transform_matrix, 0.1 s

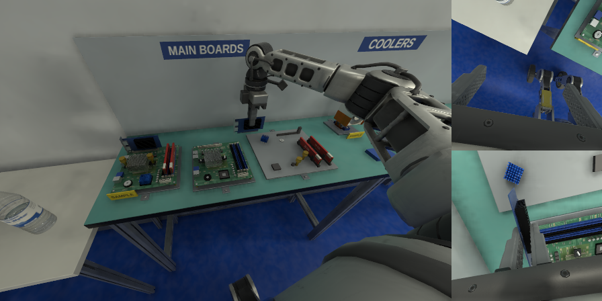R 529 -313 107, 0 0 -100, -98 22 0, 12. L 403 330 234, 0 0 -100, 0 -100 0, 110. Base. Camera 117 -33 406, 68 -29 -68, -39 -92 0
right matrix: -0.221 -0.975 0.000 0.529 -0.975 0.221 -0.003 -0.313 0.003 -0.001 -1.000 0.107; gripper: 0.012
left matrix: 1.000 0.000 0.000 0.403 0.000 -1.000 0.001 0.330 0.000 -0.001 -1.000 0.234; gripper: 0.110
base: 0.000 0.000 0.000

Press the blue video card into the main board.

right matrix: -0.220 -0.976 0.001 0.535 -0.976 0.220 0.000 -0.260 0.000 -0.001 -1.000 0.105; gripper: 0.000
left matrix: 1.000 0.000 0.000 0.403 0.000 -1.000 0.000 0.330 0.000 0.000 -1.000 0.234
